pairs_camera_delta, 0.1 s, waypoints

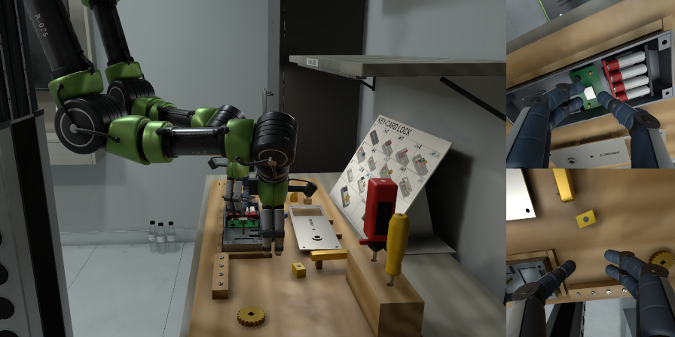R 38 146 859, 0 96 28, 1 28 -96, 39, tips 0 -29 146, 12 27 147, -12 27 147. L -33 102 1107, 1 97 24, 39 -23 89, 17, tips 0 18 145, 12 -16 146, -12 -17 146. Base. Camera 465, 0 -96 -27

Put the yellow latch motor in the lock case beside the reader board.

R: position x=+6 y=+2 z=+1 rotation rx=+0.1 ry=+0.6 rz=+0.2 grip=-1 thumb thumb_x=+0 thumb_y=+0 thumb_z=+0 index index_x=+0 index_y=+1 index_z=+0 middle middle_x=+0 middle_y=+1 middle_z=-1 | L: position x=+0 y=-5 z=+19 grip=+1 thumb thumb_x=+0 thumb_y=+0 thumb_z=+0 index index_x=+0 index_y=+0 index_z=+0 middle middle_x=+0 middle_y=-1 middle_z=+0 | base forward=+0 left=+1 turn_left=+0.1
